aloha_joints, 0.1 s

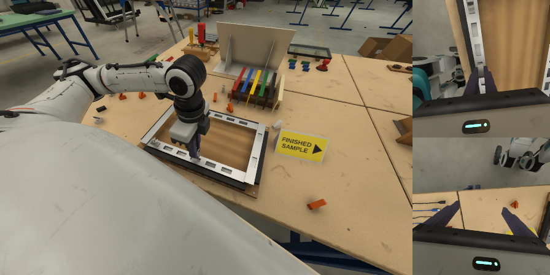R joints 107 72 -92 113 -80 101 -138, 391 -351 167, 0 0 -100, 0 100 0, 128. L joints 70 58 -66 136 87 -102 -2, 314 216 81, 0 1 -100, 98 21 0, 15. Torso joints 359. Base. Head 35 52. Camera 132 42 471, 51 35 -79, 57 -82 0
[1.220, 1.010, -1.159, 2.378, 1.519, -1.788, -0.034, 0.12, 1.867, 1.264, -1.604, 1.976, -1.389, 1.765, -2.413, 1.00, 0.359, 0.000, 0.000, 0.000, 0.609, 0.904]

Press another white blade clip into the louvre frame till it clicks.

[1.192, 1.009, -1.175, 2.379, 1.482, -1.761, -0.034, 0.00, 1.866, 1.265, -1.604, 1.974, -1.389, 1.764, -2.415, 1.00, 0.359, 0.000, 0.000, 0.000, 0.609, 0.904]
